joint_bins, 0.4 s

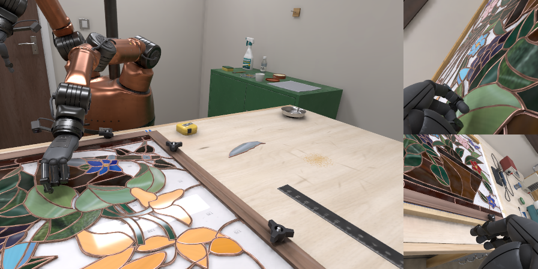R joints -24 26 -4 103 -56 32 58, 534 -58 184, 0 0 -100, 100 0 0, 81, tips 13 -10 103, 18 89 104, 3 90 105, -11 90 102. L joints -11 85 -71 44 -113 -20 164, 770 292 7, 24 9 -97, -91 -33 -25, 25, tips 14 -13 90, 13 -66 91, 5 -36 62, -9 -34 55. Torso joints 151. Camera 1188 677 351, -91 -18 -38, -22 97 6

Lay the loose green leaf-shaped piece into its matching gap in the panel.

128 128 128 128 128 128 128 255 128 128 128 128 128 128 128 128 128 128 128 128 135 131 121 114 125 122 138 80 128 128 128 128 128 128 128 128 128 128 128 128 128
